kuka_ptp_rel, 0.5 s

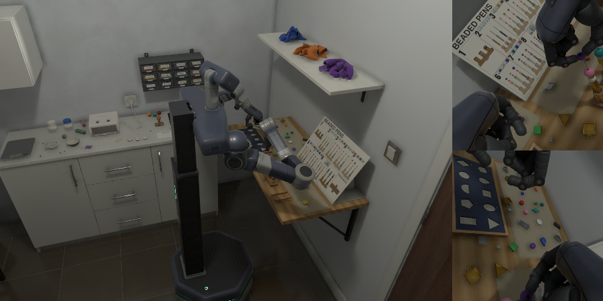R joints 24 78 -73 123 62 -85 44, 346 27 1029, 0 -1 -100, 64 77 0, 3, tips 18 34 106, 19 58 107, 6 45 63, -10 43 56, -22 41 51. L joints 78 77 -56 139 90 -89 27, 321 190 1067, 0 0 -100, -87 50 0, 16, tips 17 -25 107, 17 -69 108, 7 -44 74, -10 -40 66, -21 -39 60. Torso joints 578. Base. Camera -297 -1358 2062, 23 79 -57, 96 -28 0

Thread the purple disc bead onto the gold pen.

R: PTP_REL {A1 0.40, A2 -1.42, A3 -1.91, A4 0.36, A5 -2.05, A6 0.91, A7 0.03}
R: GRIP(0.0)
L: GRIP(15.6)
